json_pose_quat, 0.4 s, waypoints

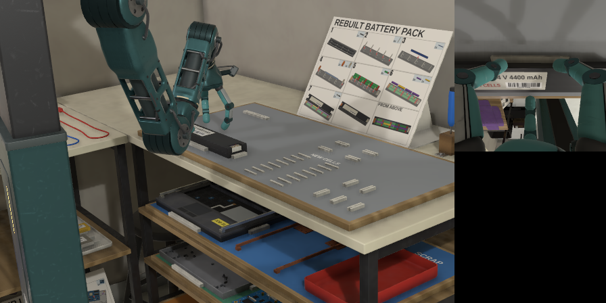R 356 274 62, -1 -1 -100, -32 -95 1, 78, tips 0 -47 152, 41 23 153, -42 24 152. Base. Camera -285 -1431 594, 36 88 -32, 92 -39 -6
{"arm": {"position": [0.356, 0.274, 0.062], "rotation": [0.006, 0.987, -0.162, -0.004], "gripper": 0.078, "thumb": [0.000, -0.047, 0.152], "index": [0.041, 0.023, 0.153], "middle": [-0.042, 0.024, 0.152]}, "base": [0.000, 0.000, 0.000]}

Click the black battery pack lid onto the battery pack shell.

{"arm": {"position": [0.356, 0.274, 0.082], "rotation": [0.008, 0.987, -0.163, -0.004], "gripper": 0.085, "thumb": [0.000, -0.050, 0.152], "index": [0.044, 0.026, 0.153], "middle": [-0.044, 0.026, 0.152]}}
